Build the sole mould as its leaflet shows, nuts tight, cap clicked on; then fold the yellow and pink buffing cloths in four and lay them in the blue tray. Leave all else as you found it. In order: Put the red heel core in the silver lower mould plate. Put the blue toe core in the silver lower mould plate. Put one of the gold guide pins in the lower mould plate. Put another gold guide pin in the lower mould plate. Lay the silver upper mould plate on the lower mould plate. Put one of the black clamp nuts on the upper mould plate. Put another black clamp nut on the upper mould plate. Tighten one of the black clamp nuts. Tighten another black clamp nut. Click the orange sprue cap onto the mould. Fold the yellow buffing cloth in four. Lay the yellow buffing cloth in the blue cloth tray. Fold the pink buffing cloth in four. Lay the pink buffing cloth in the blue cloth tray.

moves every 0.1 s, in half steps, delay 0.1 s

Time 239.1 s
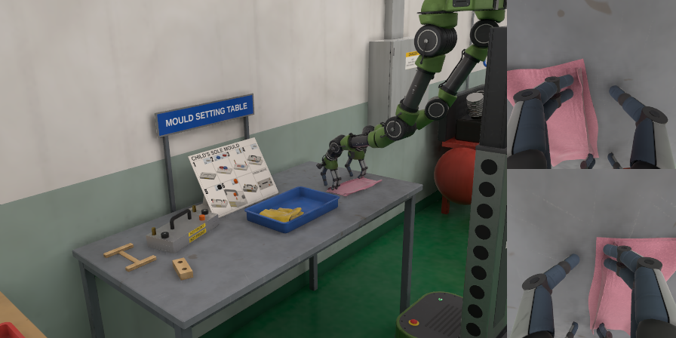C518 R626700851500600500575500434035t500474646i512525646m488525646e710607807 L586700816500600500451500587052t500535645i512466647m488466646e647612740

R495454507 L494452509
R506440496 L503440497500504500500
R526444484 L510450487500520500500
R547456474 L514470475500540500500
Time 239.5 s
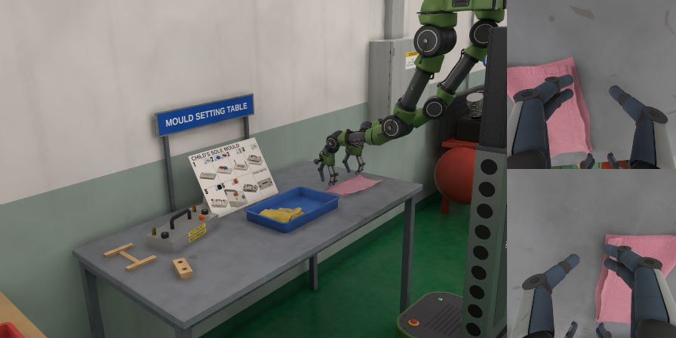C518 R625693852500600500575500434035t500474646i512525646m488525646e714609805 L585693818500600500453500588052t500535645i512466647m488466646e648612739

R571466462 L518486466498564499500
R588466451 L520492461500582500500
R601464446 L524492456500592500500
R607460441 L525492454502598501500
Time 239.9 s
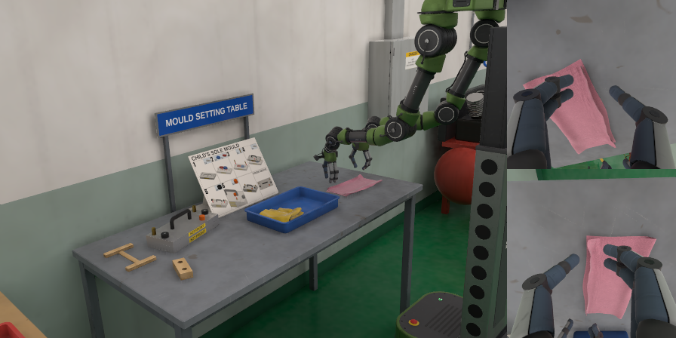C518 R636686846500600500575500434035t500474646i512525646m488525646e730616797 L588690812500600499487501599052t500535645i512466647m488466646e649614735

R610460440 L525490454502600501500
R610460440 L525490454502600501500
R610460440 L525490454501596498500
R609460442 L521492457501590498500
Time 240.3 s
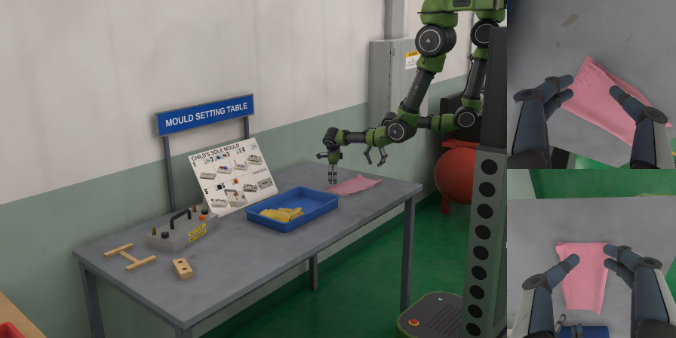C518 R654680836499600500575501434035t500474646i512525646m488525646e749619789 L592689805499600500542500591052t500535645i512466647m488466646e648614733

R606462443 L518494464501576498500
R598464449 L515494474500558500500
R582470457 L511496483498536499500
R560478468
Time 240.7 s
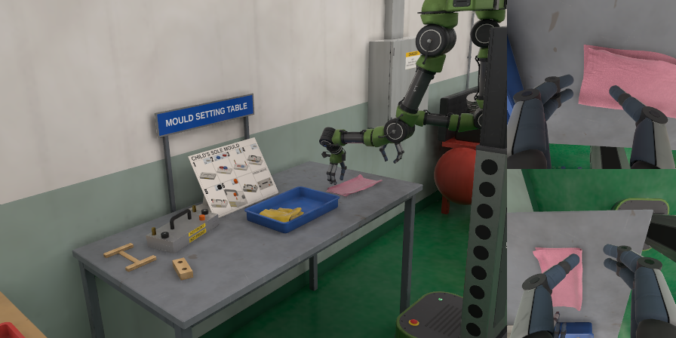C518 R671674827499600500575501434035t500474646i512525646m488525646e766618782 L594688799500600501575500566052t500535645i512466647m488466646e646613733

R536486480
R517494490
hold
hold
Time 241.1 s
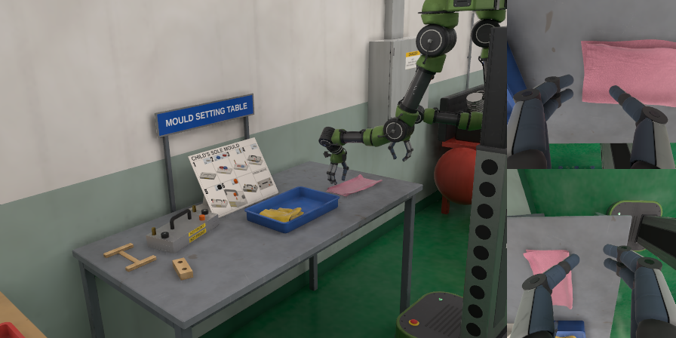C518 R677671824500600500575500434035t500474646i512525646m488525646e770617780 L595688799500600500578500562052t500535645i512466647m488466646e646613734

hold
hold
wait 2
L503498497
R503498499
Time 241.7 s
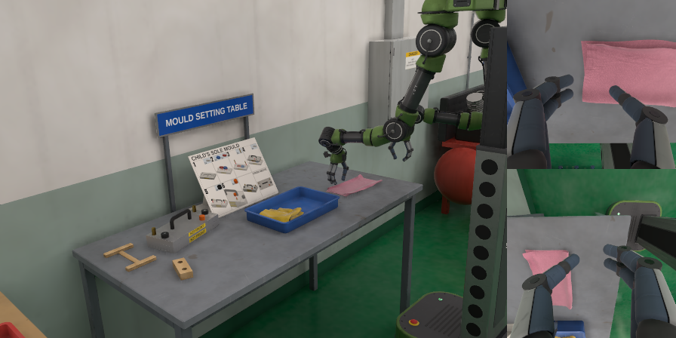C518 R677672824500600500575500434035t500474646i512525646m488525646e770617780 L595688798500600500578500562052t500535645i512466647m488466646e646613733

hold
L501498498
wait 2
R501500498 L503516499502498501500
L503536497502496501500
